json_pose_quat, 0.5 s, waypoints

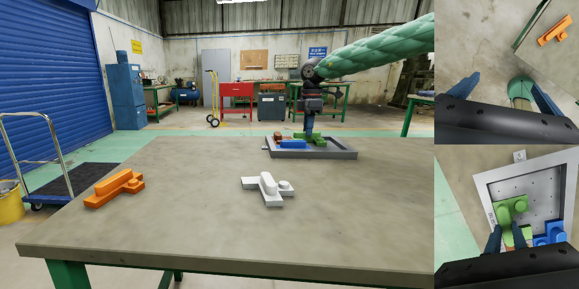R 929 -373 51, 0 0 -100, -93 36 0, 22. L 611 427 238, 0 0 -100, 0 -100 0, 110. Camera 282 138 262, 92 -24 -32, -26 -97 -3
{"right": {"position": [0.929, -0.373, 0.051], "rotation": [0.001, 0.565, -0.825, 0.000], "gripper": 0.022}, "left": {"position": [0.611, 0.427, 0.238], "rotation": [0.001, 1.000, 0.000, 0.000], "gripper": 0.110}}

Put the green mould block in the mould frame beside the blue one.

{"right": {"gripper": 0.037}}
